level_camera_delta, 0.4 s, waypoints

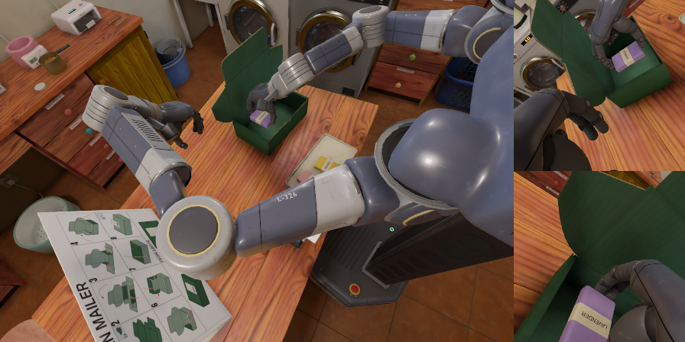R -42 609 553, 1 100 0, -76 0 65, 70, tips 15 5 125, 23 90 126, 6 91 125, -10 43 56, -22 42 51. L -229 506 402, -2 100 1, -50 0 -87, 41, tips 15 -19 124, 24 -75 125, 6 -75 125, -10 -40 66, -21 -39 60. Base. Camera 1550, -9 87 49, 99 10 0

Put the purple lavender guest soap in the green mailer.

R488502504500499501485t501515500i500491500m500496500r500500500l500500500 L500500500500500500499t500500500i500500500m500501500r500500500l500500500
